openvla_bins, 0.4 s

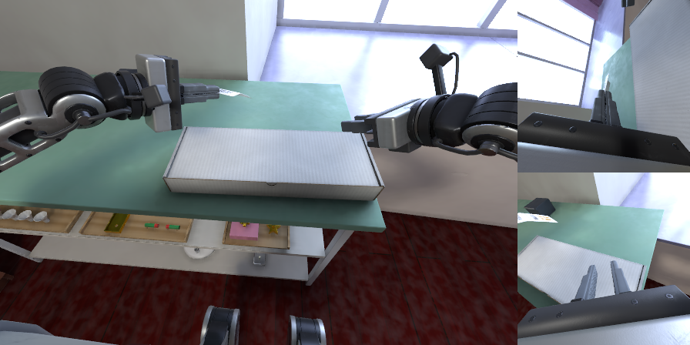R 189 -97 424, -40 -19 90, 87 -38 31, 26. L -91 -155 415, 73 -28 62, -12 84 52, 0. Base. Camera 405, 0 -64 -77

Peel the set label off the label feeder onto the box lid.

128 128 128 128 128 128 60 128 128 127 129 129 129 0 128 128 128
